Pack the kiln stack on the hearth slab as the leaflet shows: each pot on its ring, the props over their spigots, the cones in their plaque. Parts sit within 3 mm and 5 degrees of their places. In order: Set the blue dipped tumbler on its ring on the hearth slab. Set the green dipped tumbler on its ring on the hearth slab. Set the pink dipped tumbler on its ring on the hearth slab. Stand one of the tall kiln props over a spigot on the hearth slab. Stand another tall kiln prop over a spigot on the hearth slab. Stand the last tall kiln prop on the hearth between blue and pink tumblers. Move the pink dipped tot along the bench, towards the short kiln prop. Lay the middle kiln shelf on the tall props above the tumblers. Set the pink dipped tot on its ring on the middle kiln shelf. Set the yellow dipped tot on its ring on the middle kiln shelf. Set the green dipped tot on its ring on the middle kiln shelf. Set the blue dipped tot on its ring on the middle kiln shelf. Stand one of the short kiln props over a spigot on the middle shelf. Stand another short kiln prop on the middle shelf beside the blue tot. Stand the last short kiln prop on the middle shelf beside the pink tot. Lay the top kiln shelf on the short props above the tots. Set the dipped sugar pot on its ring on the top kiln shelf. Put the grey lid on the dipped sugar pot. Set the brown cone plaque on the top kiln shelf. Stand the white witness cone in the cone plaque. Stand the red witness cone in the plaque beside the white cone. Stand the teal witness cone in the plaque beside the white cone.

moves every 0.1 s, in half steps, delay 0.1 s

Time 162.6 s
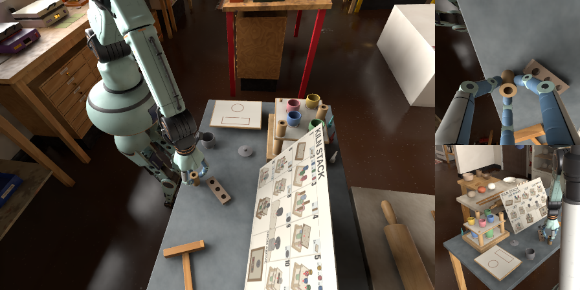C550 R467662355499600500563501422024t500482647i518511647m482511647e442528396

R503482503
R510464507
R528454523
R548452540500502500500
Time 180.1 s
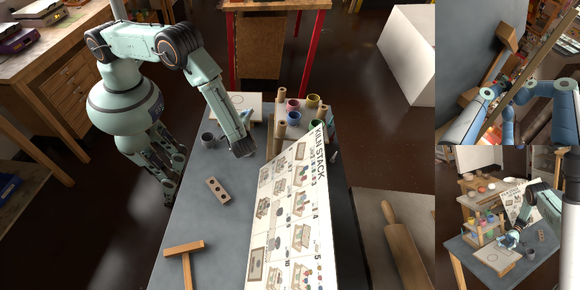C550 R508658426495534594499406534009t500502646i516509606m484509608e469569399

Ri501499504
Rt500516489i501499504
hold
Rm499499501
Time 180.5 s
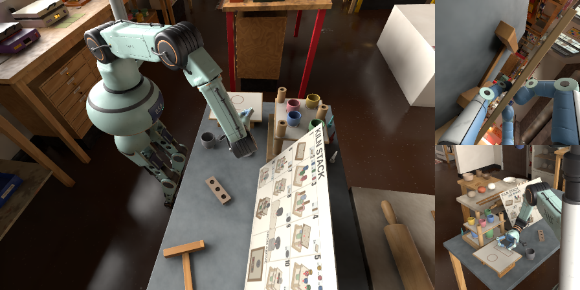C550 R508658426495534594499406534010t500501646i516509608m484510608e469569399

Rt500516489i502499503
Rt500515489
hold
hold
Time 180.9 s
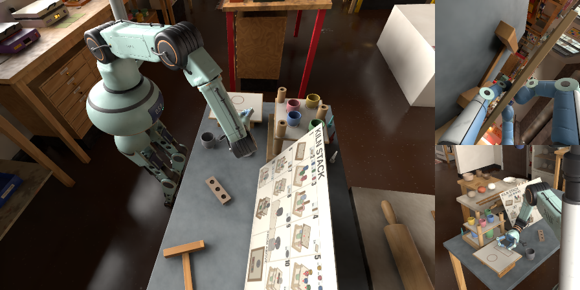C550 R508658426495534594499406534010t500501647i517510608m484509608e469569399

hold
hold
R500496500
R500484500
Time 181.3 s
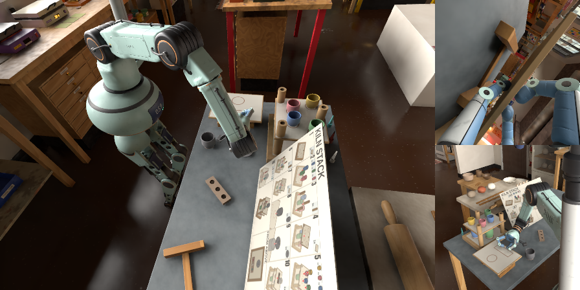C550 R508658426495534594499406534010t500500647i517510609m484510609e469569399

R499470499i500498502
R500456497
R501444496501502499500
R505432494501508499500t500517488m499499500
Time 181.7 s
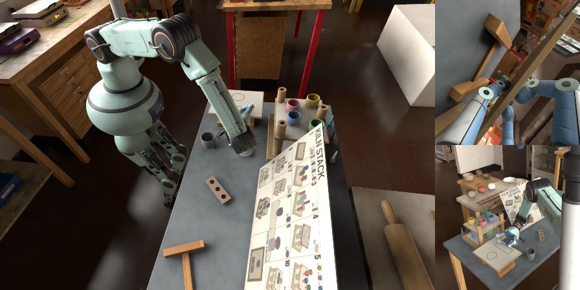C550 R509650425496534594499406534010t500499647i517510609m483510609e468561400

R505422491503510500500i500497501
R508414488503512500500
R511414486503516500500t500517488
R514418483503522500500
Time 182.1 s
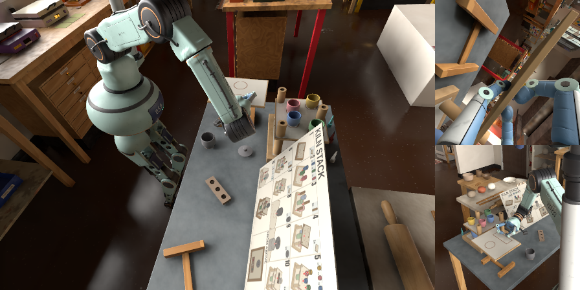C550 R511632423506534594502406534010t500500647i516510609m483509609e463546401

R515430481503524500500t500517488i501498501m500500499
R519452480503528500500
R522474480504530498500
R522488480504530498500m501499500
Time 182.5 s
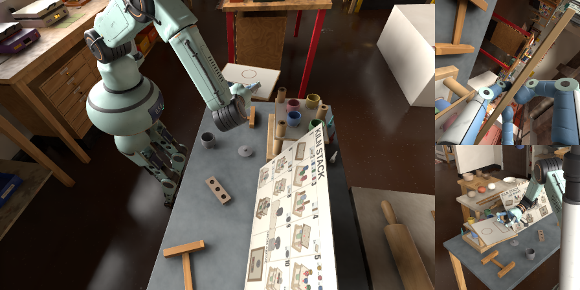C550 R516621419525534591509406532010t500501646i517510608m483510608e457537402

R522496480503530500500t500516488
R522498480501532499500
R524498481501532499500t500515489
R522498482501532499500
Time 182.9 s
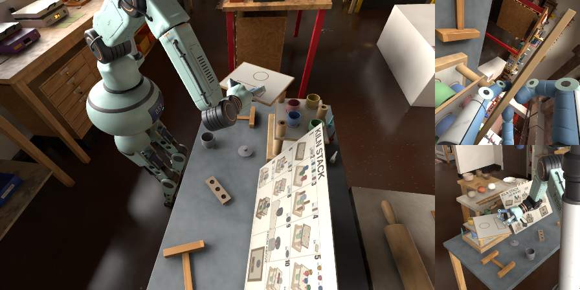C550 R522621414546533583516406528010t500501646i517510608m483510608e454534402

R524496484501532499500m500499501
R524496487500532500500
R525498485500532500500
R525496485501530499500
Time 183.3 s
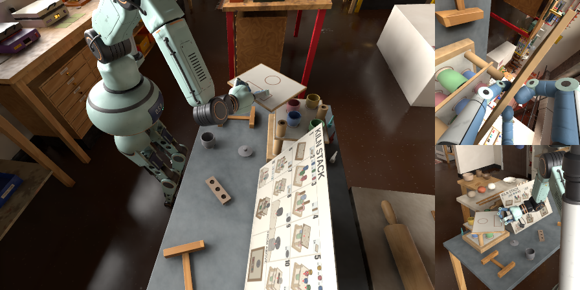C550 R528621411564533569523406524010t500500646i517510608m483509608e452530403

R525496488501530499500
R528498488501532499500
R528498488500532497500
R528496488500532497500t500516490
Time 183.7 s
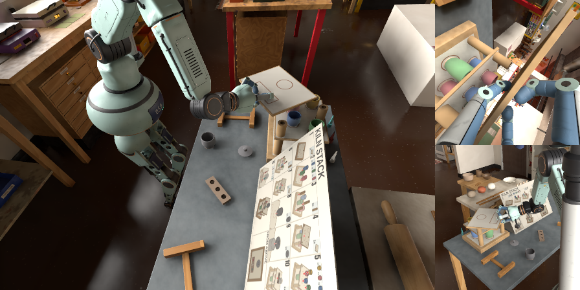C550 R535621407579533552528406518010t500500646i517510608m484509608e452527407

R529496489501532499500
R529496489501530499500
R531496491499530499500
R532496489499532499500
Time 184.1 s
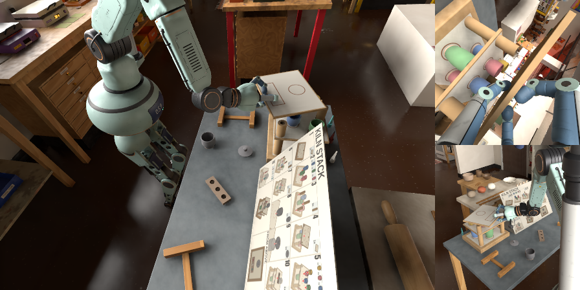C550 R542621404589533533531406511010t500499647i517510609m484509608e453525411

R534498491500532497500
R537498490500532497500i500497501
R535500492499532499500t500517489
R528506494499526499500
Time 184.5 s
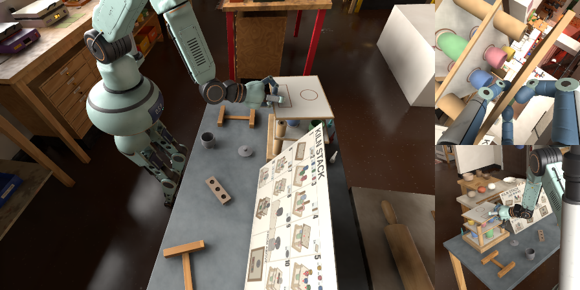C550 R550621401594533511533406503010t500500647i517510609m484509609e456524417

R521514495500520497500
R513518498500512497500i500498500
R506518500
R500512500
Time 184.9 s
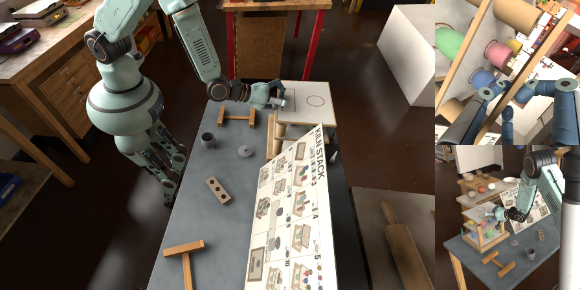C550 R553625400594533502533406500010t500500647i517510609m483509609e460527419

hold
R499500501
hold
R500498500
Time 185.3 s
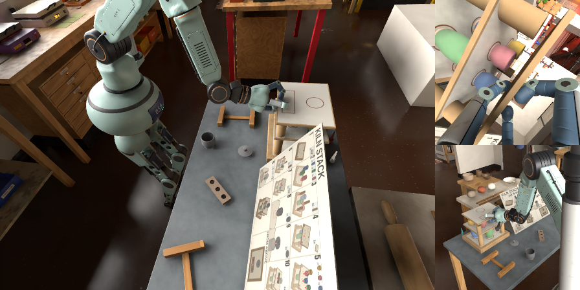C550 R553626400594533502533406500010t500500647i517510609m483509609e461528419

hold
Ri500498500
R499498501m500500499
R500502503
R500506506499498499500
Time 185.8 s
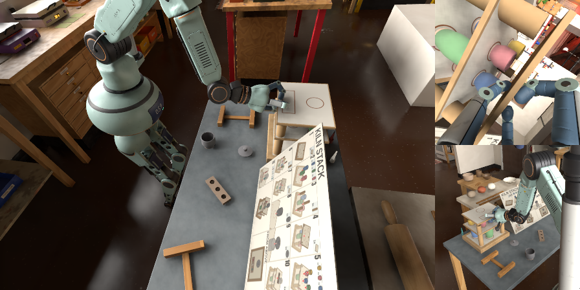C550 R553627400594533502533406500010t500500647i517510608m483510608e461528419

R500506503499498501500i500497500
R500504500497500506500m500499500
R500502500499500510500
R499502501500500514500t500516490
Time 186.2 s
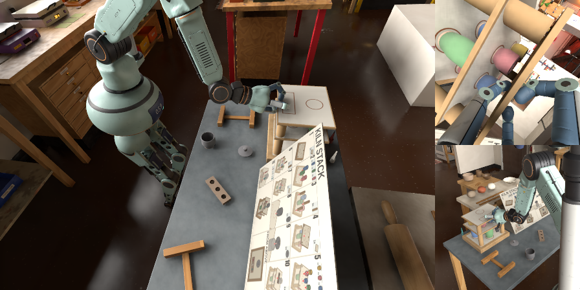C550 R553628401592538502538407501010t500501646i517509608m483510608e461528419

R499502501500500517500t500515490
R499500501499500518500i500498500
R499500499498500520500t500512491m500499501
R499500499499500521500t500511492m500500501
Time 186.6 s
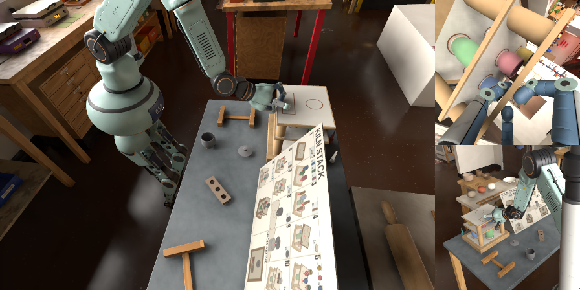C550 R553630401586551502551414501012t500504645i517508607m483509608e459524422

R500498500501500520500t500509493
R500498500499500516500t500508494i500500501
R500498500499500510500t500507495
Rt500506496i500501501
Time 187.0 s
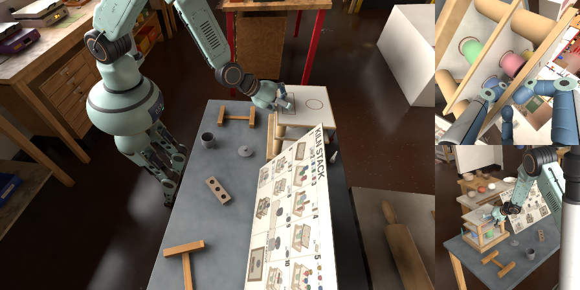C550 R553630401579561502561421502013t500506643i516508608m483509608e458522423

Rt500505497i500501501
Rt500504497
Rt500503498i501501501
Rt500502499
Rt500501499i500501500
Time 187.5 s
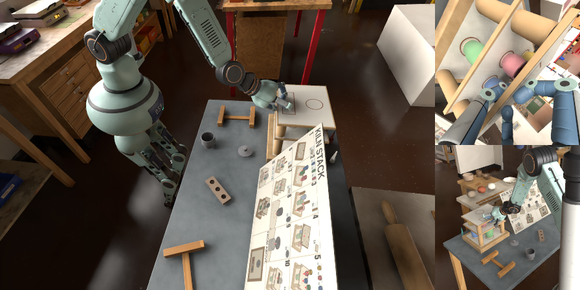C550 R553630401579561502561421502013t500506643i517509608m483509609e458522423

Rt500501500
Rt500499500
hold
Rt500499500
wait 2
Rt500499501
hold
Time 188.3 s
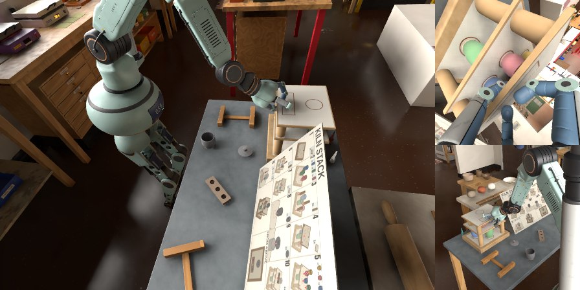C550 R553630401579561502561421502010t500501646i516510608m483509609e458522423

Rt500499501
hold
Rt500499500
R497500500
R493500502500500503500
R487498502
R479498505500500503500
